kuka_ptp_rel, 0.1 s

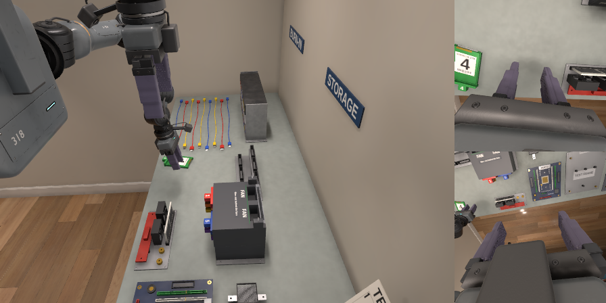R joints 167 14 -135 115 -39 60 -172, 381 -88 597, 0 0 -100, 0 -100 0, 94. L joints 76 76 -120 129 -43 -35 -59, 299 329 138, 20 -3 -98, -12 -99 0, 40. Torso joints 686. Base. Camera 499 -557 806, -1 82 -58, 100 -2 -4

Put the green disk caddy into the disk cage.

L: PTP_REL {A1 -1.74, A2 4.16, A3 -0.81, A4 -1.53, A5 4.24, A6 2.29, A7 -7.50}
